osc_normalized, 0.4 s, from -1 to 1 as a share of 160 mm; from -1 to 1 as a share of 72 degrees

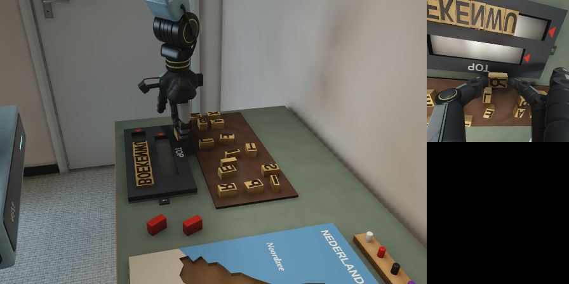R 534 358 64, 2 9 -100, 4 99 9, 36, tips 0 -31 176, 30 110 169, 0 29 178, -30 111 168. Camera 285 -516 536, 32 81 -50, 93 -37 1

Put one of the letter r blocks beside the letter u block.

[-0.226, 0.127, -0.003, 0.008, 0.006, 0.496, 0.72, 0.000, 0.000, 0.000, 0.000, 0.000, 0.000, 0.000, 0.000, 0.000, 0.000, 0.000, 0.000]
